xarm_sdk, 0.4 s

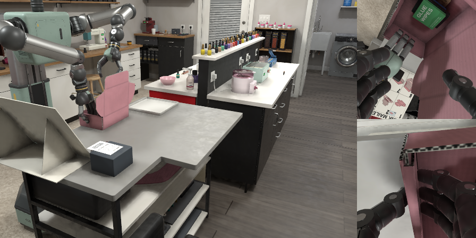R 490 -153 43, 17 0 -99, 0 100 0, 3, tips 0 -13 144, 23 8 146, 0 9 146, -23 9 146. L 485 26 237, 9 -53 -84, 86 46 -20, 63, tips 0 41 145, 23 -39 147, 0 -39 147, -23 -39 147. Base. Camera 1508 -1204 588, -41 84 -36, 90 44 1
right.set_servo_cartesian([489.7, -153.0, 43.2, 179.9, 9.8, -179.8])
right.set_gripper_position(24)
right.move_thumb(0.0, -12.6, 144.2)
right.move_index(23.0, 8.4, 145.9)
right.move_middle(0.0, 8.6, 145.7)
right.move_ring(-23.0, 9.0, 145.6)
left.set_servo_cartesian([485.5, 26.4, 236.6, -166.9, 30.2, 125.0])
left.set_gripper_position(422)
left.move_thumb(0.0, 41.0, 144.7)
left.move_index(23.0, -39.3, 146.5)
left.move_middle(0.0, -39.3, 146.8)
left.move_ring(-23.0, -39.1, 146.9)
base.move(0.0, 0.0, 0.0)

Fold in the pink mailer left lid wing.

right.set_servo_cartesian([489.1, -152.8, 35.7, 179.9, 9.5, -179.7])
right.set_gripper_position(0)
right.move_thumb(0.0, 8.1, 133.8)
right.move_index(23.0, -2.4, 141.9)
right.move_middle(0.0, -2.5, 141.6)
right.move_ring(-23.0, -0.7, 141.8)
left.set_servo_cartesian([510.3, 31.6, 275.4, -168.6, 39.0, 109.3])
left.set_gripper_position(427)
left.move_thumb(0.0, 42.0, 144.9)
left.move_index(23.0, -40.2, 146.5)
left.move_middle(0.0, -39.6, 146.8)
left.move_ring(-23.0, -39.0, 147.0)
base.move(0.1, 0.2, 0.0)
